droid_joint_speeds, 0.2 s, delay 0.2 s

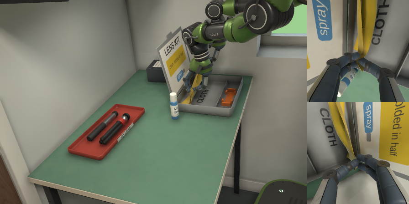R joints -14 5 81 1 -92 3, 540 -110 140, 54 11 -83, 82 16 55, 0, tips 0 -6 142, 12 5 146, -12 6 145. L joints -22 10 65 9 -89 33, 505 64 84, 40 8 -91, -89 -20 -41, 0, tips 0 10 143, 12 -4 145, -12 -5 145. Torso joints 818. Base. Camera -73 1055 668, 54 -69 -48, -82 -57 -11

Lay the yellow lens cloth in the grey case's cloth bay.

[-0.03, -0.09, 0.03, 0.00, 0.06, 0.03, 1.00, 0.000, 0.000, 0.000, 0.000, 0.000, 0.000, 0.000, 0.000, 0.000, 0.00, -0.05, 0.00, 0.06, 0.01, -0.02, 1.00, 0.000, 0.000, 0.000, 0.000, 0.000, 0.000, 0.000, 0.000, 0.000, 0.000, 0.000, 0.000, 0.00]
